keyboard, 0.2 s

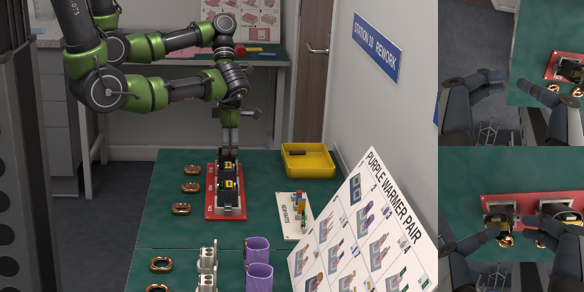R 34 632 1471, 0 100 5, 4 5 -100, 32, tips 0 -25 128, 12 25 131, -12 25 131. L 28 579 1669, 4 100 -2, 4 -2 -100, 17, tips 0 17 129, 12 -16 130, -12 -16 130. Base. Camera 706, 1 39 92, 100 -1 0

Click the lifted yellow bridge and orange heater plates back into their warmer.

R> d1 r5 z3 thumb 0 -1 1 L> d1 f1 x1
